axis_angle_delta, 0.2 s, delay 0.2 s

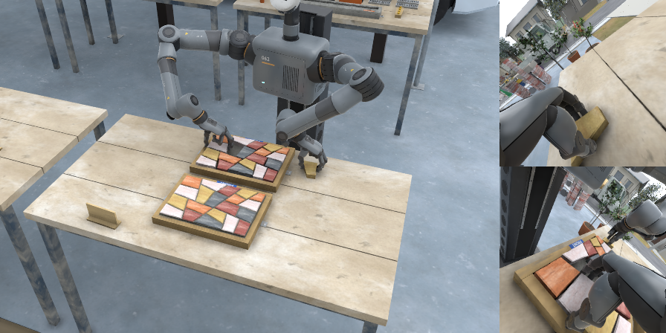R 395 -140 15, 1 1 -100, -40 92 0, 77, tips 17 1 124, 28 95 125, 6 95 125, -13 42 57. L 310 243 -6, 0 1 -100, 35 -94 -1, 45, tips 16 -14 124, 26 -75 125, 6 -76 124, -13 -40 59. Base. Camera 1711 788 1190, -67 -40 -63, -51 86 0

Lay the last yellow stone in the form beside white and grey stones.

right position: 0.0 0.0 0.1; rotation: 0.91 0.08 0.41 0.1; gripper: 7.7; thumb: 0.0 -0.1 0.0; index: 0.0 0.1 0.0; middle: 0.0 0.1 0.0; ring: 0.0 -0.1 0.0
left position: 0.0 -0.1 1.7; gripper: 3.1; thumb: 0.1 -1.7 -0.2; index: -0.1 0.9 -0.1; middle: 0.0 0.8 -0.2; ring: 0.0 -0.2 -0.3
base: 0.0 0.0 0.0
